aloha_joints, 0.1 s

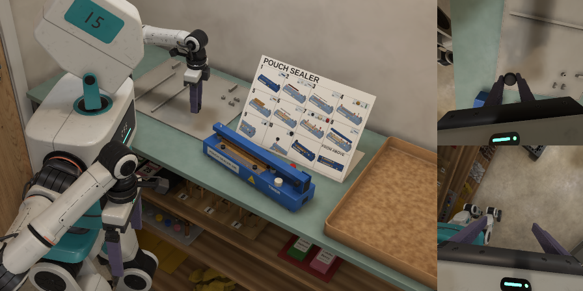R joints 162 78 -118 125 -53 115 -128, 260 -340 265, 0 0 -100, 0 -100 0, 128. L joints 95 111 -84 129 -85 100 12, 246 465 96, 0 0 -100, 10 99 0, 34. Torso joints 343. Base. Camera 581 -1134 1250, -12 77 -63, 98 18 3
[1.665, 1.932, -1.464, 2.245, -1.476, 1.741, 0.215, 0.27, 2.820, 1.354, -2.064, 2.180, -0.917, 2.015, -2.229, 1.00, 0.343, 0.000, 0.000, 0.000]

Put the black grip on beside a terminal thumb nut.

[1.668, 1.857, -1.413, 2.249, -1.436, 1.780, 0.439, 0.22, 2.820, 1.355, -2.064, 2.180, -0.917, 2.016, -2.229, 1.00, 0.343, 0.000, 0.000, 0.000]
